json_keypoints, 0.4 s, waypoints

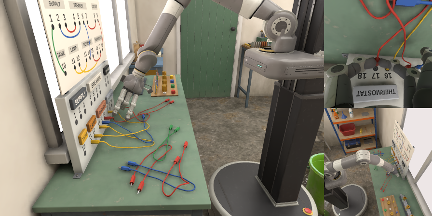R 767 -52 52, 52 11 -85, -9 99 8, 4, tips 0 -16 159, 30 107 170, 0 11 161, -30 101 174. Camera 622 925 479, -5 -91 -41, -100 7 -4
{"arm": {"points": [704.8, -66.0, 153.5, 768.2, -64.5, 50.9, 766.0, -40.3, 52.8], "thumb": [0.0, -16.4, 158.5], "index": [30.3, 107.4, 169.5], "middle": [0.0, 11.2, 160.6], "ring": [-30.3, 101.2, 173.6]}}

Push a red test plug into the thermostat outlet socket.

{"arm": {"points": [712.4, -50.5, 156.8, 773.9, -58.1, 53.6, 775.5, -38.2, 55.0], "thumb": [0.0, 4.5, 144.4], "index": [30.3, 95.9, 175.4], "middle": [0.0, -19.9, 137.3], "ring": [-30.3, 96.8, 176.0]}}
